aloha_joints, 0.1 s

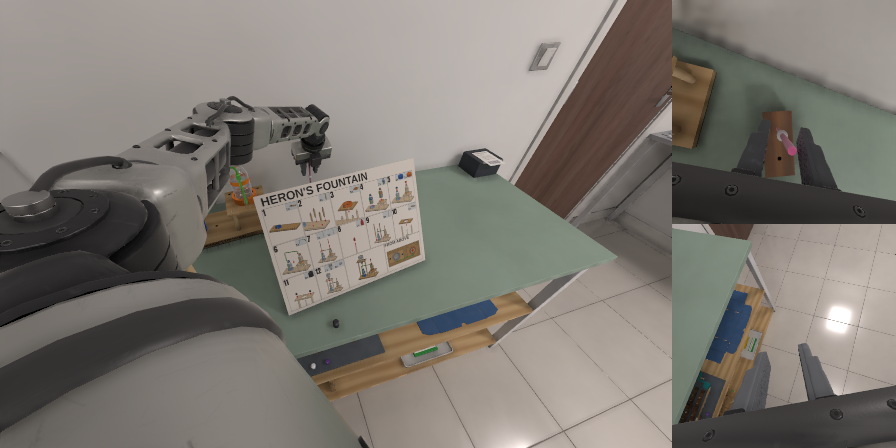R joints 70 78 -44 127 77 -89 45, 430 -320 386, 58 0 -82, 0 -100 0, 31. L joints 80 54 -98 40 77 -62 62, 535 620 155, 15 38 -91, 93 -36 0, 30. Torso joints 477. Base. Head 45 43. Camera 98 58 575, 51 51 -69, 71 -71 0
[1.401, 0.937, -1.716, 0.690, 1.345, -1.088, 1.088, 0.27, 1.217, 1.353, -0.762, 2.214, 1.341, -1.561, 0.783, 0.29, 0.477, 0.000, 0.000, 0.000, 0.785, 0.758]

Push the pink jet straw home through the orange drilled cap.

[1.402, 0.937, -1.716, 0.691, 1.345, -1.089, 1.089, 0.00, 1.217, 1.353, -0.762, 2.214, 1.342, -1.562, 0.783, 0.29, 0.477, 0.000, 0.000, 0.000, 0.783, 0.758]
